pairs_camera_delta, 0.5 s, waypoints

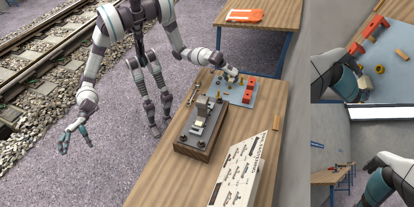R -411 236 1050, 25 96 -14, -70 8 -71, 119, tips 21 -14 152, 30 130 154, 6 130 155. L 588 -181 1533, 30 44 85, -87 -24 43, 18, tips 21 -31 153, 23 -85 155, 9 -54 87. Base. Camera 1112, -17 -68 -71

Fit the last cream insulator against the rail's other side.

R: position x=+0 y=+0 z=+0 thumb thumb_x=+0 thumb_y=+0 thumb_z=+0 index index_x=+0 index_y=+0 index_z=+0 middle middle_x=+0 middle_y=+0 middle_z=+0 | L: position x=-3 y=-13 z=-14 rotation rx=-0.2 ry=-0.3 rz=-0.3 grip=-15 thumb thumb_x=+2 thumb_y=-20 thumb_z=-5 index index_x=+3 index_y=+20 index_z=-5 middle middle_x=+0 middle_y=+0 middle_z=-6 | base forward=+0 left=+0 turn_left=+0.0
